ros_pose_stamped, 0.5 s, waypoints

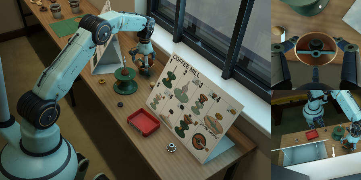R 611 39 71, 0 0 -100, 64 77 -1, 90, tips 0 -58 146, 43 25 146, -45 25 146. Camera -315 -752 988, 54 50 -67, 68 -74 -1
pose: {position: {x: 0.6114, y: 0.0387, z: 0.0706}, orientation: {x: -0.338, y: -0.941, z: 0.002, w: 0.001}}
gripper: {position: 0.0896}
thumb: {thumb_x: 0.0000, thumb_y: -0.0577, thumb_z: 0.1464}
index: {index_x: 0.0430, index_y: 0.0247, index_z: 0.1462}
middle: {middle_x: -0.0447, middle_y: 0.0248, middle_z: 0.1461}

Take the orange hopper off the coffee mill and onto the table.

pose: {position: {x: 0.6117, y: 0.0385, z: 0.0553}, orientation: {x: -0.338, y: -0.941, z: 0.001, w: -0.001}}
gripper: {position: 0.0742}
thumb: {thumb_x: 0.0000, thumb_y: -0.0514, thumb_z: 0.1466}
index: {index_x: 0.0367, index_y: 0.0209, index_z: 0.1464}
middle: {middle_x: -0.0382, middle_y: 0.0192, middle_z: 0.1460}
